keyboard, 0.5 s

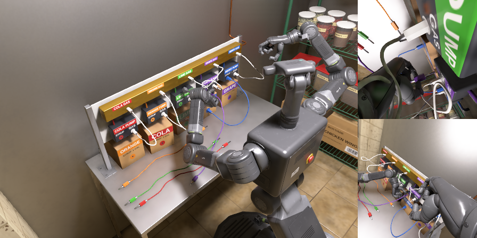R 387 648 1211, -46 88 -11, -86 -41 30, 18, tips 17 24 106, 17 70 107, 6 44 74, -10 40 66, -21 39 60. L 150 890 1268, 58 5 81, 1 -100 6, 4, tips 18 -33 106, 18 -59 108, 7 -45 63, -11 -43 56, -22 -42 51. Base. Camera 1103, -4 64 77, 100 6 0

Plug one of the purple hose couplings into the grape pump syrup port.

L> a7 w8 x4
